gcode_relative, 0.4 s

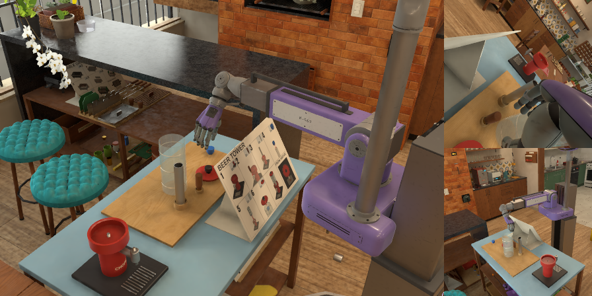R 608 139 219, 14 5 -99, -33 94 0, 49, tips 15 16 122, 21 79 123, 4 79 123, -12 80 120, -27 82 106. Base. Camera -422 1083 1096, 60 -59 -54, -70 -72 1

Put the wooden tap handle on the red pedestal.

G91 G1 X-1.2 Y37.5 Z-28.9 A0.1 B-1.0 C16.9 S48.7
